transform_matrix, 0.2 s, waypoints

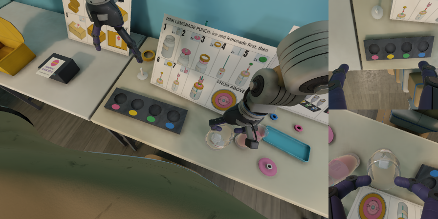R 305 -107 133, 0 0 -100, -26 97 0, 37, tips 0 -28 129, 0 26 131. L 371 294 269, 0 0 -100, 0 -100 0, 126, tips 0 75 146, 0 -74 147. Base. Camera 82 25 581, 44 17 -88, 37 -93 0
right matrix: -0.966 -0.260 0.001 0.305 -0.260 0.966 -0.002 -0.107 -0.001 -0.002 -1.000 0.133; gripper: 0.037; thumb: 0.000 -0.028 0.129; index: 0.000 0.026 0.131
left matrix: 1.000 0.001 -0.002 0.371 0.001 -1.000 -0.002 0.294 -0.002 0.002 -1.000 0.269; gripper: 0.126; thumb: 0.000 0.075 0.146; index: 0.000 -0.074 0.147
base: 0.000 0.000 0.000

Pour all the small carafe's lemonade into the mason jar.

right matrix: -0.966 -0.260 0.000 0.305 -0.260 0.966 -0.001 -0.107 0.000 -0.001 -1.000 0.143; gripper: 0.038; thumb: 0.000 -0.028 0.130; index: 0.000 0.027 0.131
left matrix: 1.000 0.001 -0.002 0.370 0.001 -1.000 0.000 0.294 -0.002 0.000 -1.000 0.269
